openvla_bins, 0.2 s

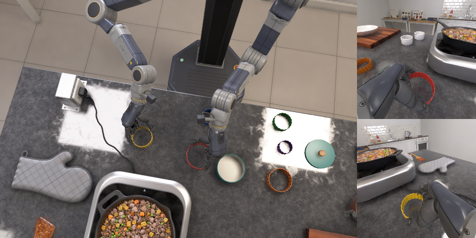R -141 61 1202, 34 73 59, -85 51 -14, 51, tips 16 3 125, 15 93 126, 7 45 63, -10 42 56, -22 41 51. L 80 134 1175, -54 45 71, -44 -87 22, 65, tips 15 7 124, 15 -102 125, 6 -44 65, -9 -41 58, -21 -41 53. Base. Camera 1243, 0 -26 -97

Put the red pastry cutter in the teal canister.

128 128 128 128 128 128 95 128 128 128 128 128 128 128 128 128 128 128 128 128 128 128 149 133 115 128 128 128 133 128 128 128 128 128 128 128 127 127 127 127 128 128 128 127 128 128 128
